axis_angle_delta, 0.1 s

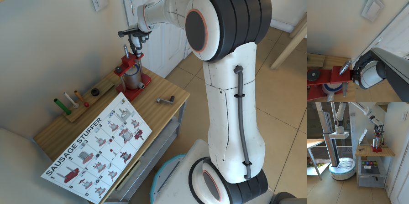R 689 -304 1006, 3 6 -100, 88 -48 -1, 20, tips 22 47 176, 34 85 177, 9 90 177, -14 61 79, -31 60 72. Base. Camera 162 152 1614, 36 -37 -86, -77 -63 -5

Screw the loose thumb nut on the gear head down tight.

position: 0.0 0.0 0.0; rotation: 0.00 0.01 -1.00 5.5; gripper: 0.0; thumb: 1.0 4.0 -1.7; index: -0.4 -1.8 -0.7; middle: -0.1 -2.2 -1.0; ring: 0.0 0.0 0.0; little: 0.1 0.0 0.0
base: 0.0 0.0 0.0
